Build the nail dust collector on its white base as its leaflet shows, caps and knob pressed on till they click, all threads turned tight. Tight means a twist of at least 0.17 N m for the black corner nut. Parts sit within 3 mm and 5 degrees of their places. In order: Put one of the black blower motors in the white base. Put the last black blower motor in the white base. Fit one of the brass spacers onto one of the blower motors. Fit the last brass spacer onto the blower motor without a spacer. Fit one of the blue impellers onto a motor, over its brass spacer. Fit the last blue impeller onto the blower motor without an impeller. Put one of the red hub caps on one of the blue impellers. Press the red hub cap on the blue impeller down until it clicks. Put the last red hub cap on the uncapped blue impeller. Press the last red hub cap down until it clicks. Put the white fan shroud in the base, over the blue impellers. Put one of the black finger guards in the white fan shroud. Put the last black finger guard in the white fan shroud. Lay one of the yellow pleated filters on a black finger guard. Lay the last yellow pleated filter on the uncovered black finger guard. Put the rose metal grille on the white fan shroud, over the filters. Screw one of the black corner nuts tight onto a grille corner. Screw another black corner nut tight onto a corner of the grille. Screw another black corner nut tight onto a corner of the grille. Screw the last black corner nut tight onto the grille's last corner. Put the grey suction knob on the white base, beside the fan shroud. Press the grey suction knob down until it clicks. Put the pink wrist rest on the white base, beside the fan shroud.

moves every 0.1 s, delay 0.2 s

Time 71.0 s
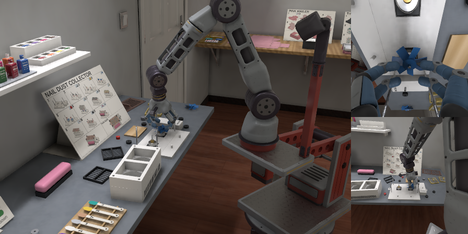C524 R482672627508597522406500534037t518475631i518528631m482525631r482474631e543544616

Ri500499500
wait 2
R500492500
R500482500
R500468501
R501460505500501499500
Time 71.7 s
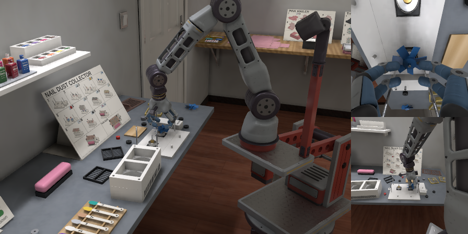C524 R482670627508597522406500534035t518475631i518525631m482525631r482474631e544543616

R506454516500502499500
R512456528501504500500
R520471542501505500500
R524491552501506499500
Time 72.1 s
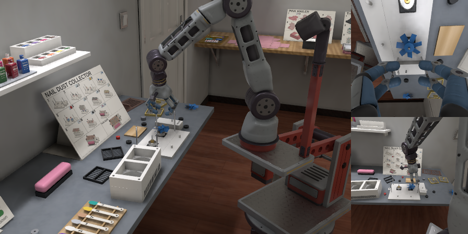C524 R483654631508597521406500535035t518475631i518525631m482525631r482474631e554539618

R525508557501507499500
R525514556501507500500
R526518556501507499500
R526519556501507499500
